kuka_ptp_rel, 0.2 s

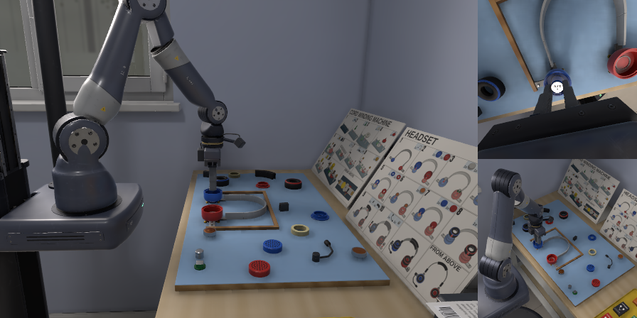R joints -28 32 109 0 39 28, 375 169 69, 0 0 -100, 0 -100 0, 23. Torso joints 494. Base. Camera 396 -834 409, 6 97 -25, 100 -6 1

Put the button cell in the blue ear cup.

PTP_REL {A1 0.00, A2 0.81, A3 0.13, A4 0.00, A5 -0.94, A6 0.00}
GRIP(12.1)
